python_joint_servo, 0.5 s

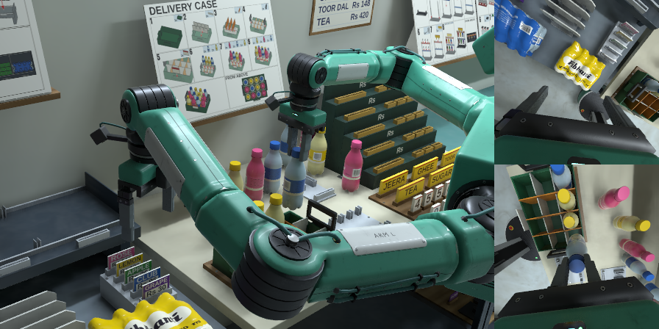R joints 98 34 -84 106 99 -98 3, 539 -109 252, 0 0 -100, 94 -34 0, 29. L joints 105 60 -88 90 -82 105 -149, 601 422 308, 0 0 -100, 0 -100 0, 110. Torso joints 589. Base. Camera 29 1241 901, 39 -81 -43, -89 -46 7
right.servo_j([1.703, 0.588, -1.471, 1.854, 1.721, -1.705, 0.060])
right.gripper.move(0.029)
left.servo_j([1.830, 1.046, -1.527, 1.563, -1.437, 1.837, -2.603])
left.gripper.move(0.110)
torso.move(0.589)
base.move(0.000, 0.000, 0.000)

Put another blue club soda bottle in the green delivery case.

right.servo_j([1.693, 0.571, -1.474, 1.863, 1.713, -1.694, 0.084])
right.gripper.move(0.000)
